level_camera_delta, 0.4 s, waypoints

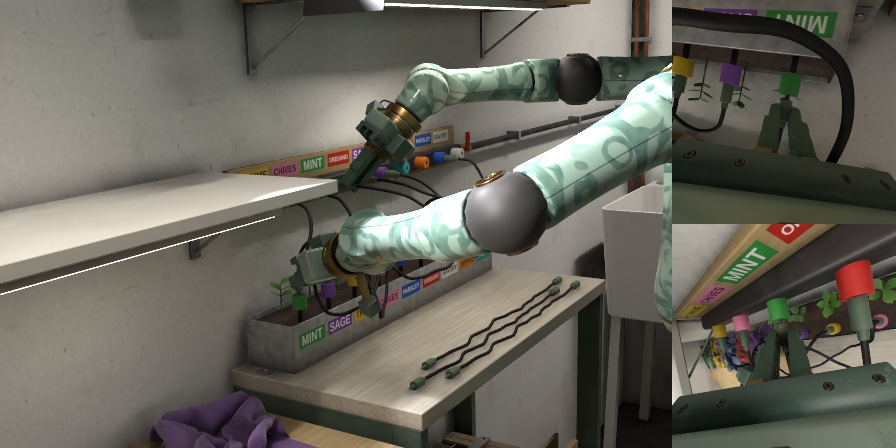R 18 224 1491, -66 73 -16, 46 57 68, 12. L -70 357 1347, -52 44 73, -81 0 -58, 12. Base. Camera 1362, -1 20 98, 100 4 0

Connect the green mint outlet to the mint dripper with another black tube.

R485499509502502502488 L499521501498500496488 B500500500
